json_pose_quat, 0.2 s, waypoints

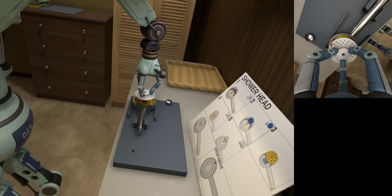R 494 141 106, 1 0 -100, -100 2 -1, 31, tips 0 -23 146, 21 12 146, -20 12 146. Base. Camera 379 -595 521, 14 84 -52, 99 -10 12
{"arm": {"position": [0.494, 0.141, 0.106], "rotation": [0.005, -0.700, 0.714, -0.004], "gripper": 0.031, "thumb": [0.000, -0.023, 0.146], "index": [0.021, 0.012, 0.146], "middle": [-0.020, 0.012, 0.146]}, "base": [0.000, 0.000, 0.000]}

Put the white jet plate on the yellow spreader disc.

{"arm": {"position": [0.493, 0.142, 0.104], "rotation": [0.007, -0.700, 0.714, 0.000], "gripper": 0.016, "thumb": [0.000, -0.011, 0.141], "index": [0.005, 0.002, 0.139], "middle": [-0.007, 0.004, 0.140]}}
